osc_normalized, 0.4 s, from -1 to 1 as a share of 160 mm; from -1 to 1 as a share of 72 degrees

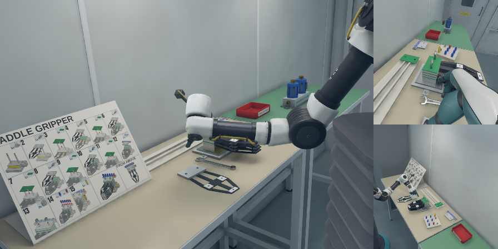R 469 -464 955, 35 -33 -88, -66 -75 1, 72, tips 15 -12 123, 15 105 124, 6 44 74, -10 41 65, -21 40 58. Base. Camera 409 631 1394, 9 -94 -33, -100 -7 -7

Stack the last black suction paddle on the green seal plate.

[0.147, 0.299, -0.339, -0.002, -0.012, -0.009, -0.49, 0.000, 0.000, 0.000, 0.000, 0.000, 0.000, 0.000, 0.000, 0.000, 0.000, 0.000, 0.006, 0.000, -0.001, 0.008, 0.000, 0.000, 0.000]
